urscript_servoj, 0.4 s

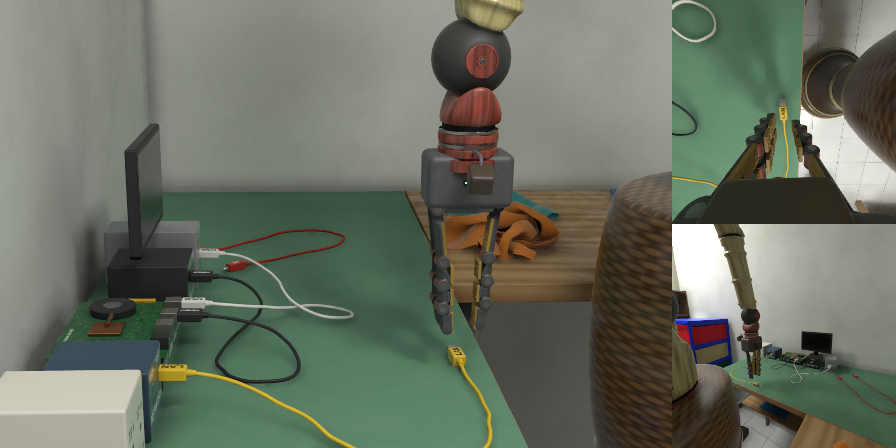R joints -52 1 44 119 1 16 94, 243 274 67, 0 0 -100, -68 -73 0, 25. Torso joints 246. Base. Camera -336 1111 432, 65 -71 -26, -74 -68 0
servoj([-0.9058, 0.0115, 0.7658, 2.0854, 0.0151, 0.2755, 1.6372])
rq_move(207)
set_torso([0.246])
set_base([0.000, 0.000, 0.0000])

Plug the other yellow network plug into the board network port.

servoj([-0.9047, 0.0541, 0.8032, 2.0618, 0.0134, 0.2125, 1.6289])
rq_move(201)
